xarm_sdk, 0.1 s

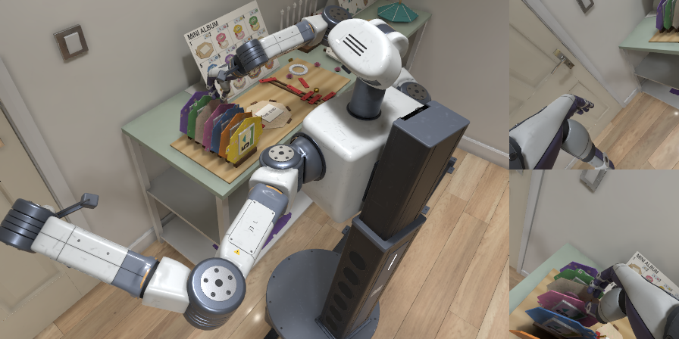R 497 132 215, 10 2 -100, 96 25 10, 13, tips 15 33 125, 24 61 125, 7 61 126, -10 40 66, -21 39 59. L 229 703 223, 0 0 -100, -100 0 0, 96, tips 15 12 123, 21 -106 124, 4 -106 125, -13 -107 122, -28 -104 102. Base. Camera -374 631 925, 55 -41 -72, -58 -81 1
right.set_servo_cartesian([496.7, 132.5, 215.5, 174.3, 0.0, 104.5])
right.set_gripper_position(113)
right.move_thumb(15.1, 33.0, 124.6)
right.move_index(23.8, 60.8, 125.0)
right.move_middle(6.5, 60.8, 125.6)
right.move_ring(-10.0, 40.1, 66.4)
right.move_little(-21.4, 38.6, 59.4)
left.set_servo_cartesian([228.6, 702.8, 223.2, -180.0, 0.0, -90.0])
left.set_gripper_position(850)
left.move_thumb(15.0, 12.0, 123.1)
left.move_index(21.1, -105.6, 124.2)
left.move_middle(4.0, -106.2, 125.3)
left.move_ring(-12.6, -106.9, 121.5)
left.move_little(-28.2, -104.4, 102.2)
base.move(0.0, 0.0, 0.0)

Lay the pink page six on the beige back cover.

right.set_servo_cartesian([495.2, 132.5, 191.5, 174.3, 0.0, 104.6])
right.set_gripper_position(117)
right.move_thumb(15.2, 33.0, 124.6)
right.move_index(23.8, 61.0, 125.1)
right.move_middle(6.6, 61.0, 125.9)
right.move_ring(-9.8, 40.2, 66.8)
right.move_little(-21.2, 38.6, 59.3)
left.set_servo_cartesian([228.7, 702.9, 223.1, -180.0, 0.0, -90.0])
